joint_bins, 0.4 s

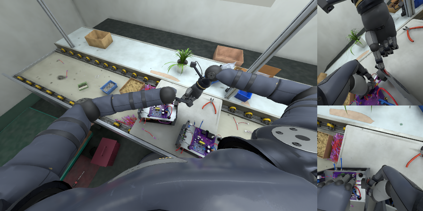R joints 50 69 -69 111 91 -63 93, 416 -219 204, -30 80 -52, 43 -38 -82, 0, tips 14 38 123, 19 49 125, 6 44 68, -10 41 61, -21 40 55. L joints 61 0 -90 95 26 -79 61, 443 -161 184, 5 8 -100, -83 55 0, 0, tips 16 -38 124, 17 -51 125, 6 -43 69, -10 -40 62, -21 -39 56. Torso joints 760. Base. Head -13 60. Camera 115 -16 730, 49 -11 -86, -23 -97 0

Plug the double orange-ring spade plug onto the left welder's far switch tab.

128 128 128 128 128 128 128 0 128 128 128 128 128 128 128 128 128 128 128 128 128 128 128 128 127 128 127 128 128 128 0 129 121 125 130 135 124 128 128 124 128 127 125 128 127 127 128 128 128 128 128 128
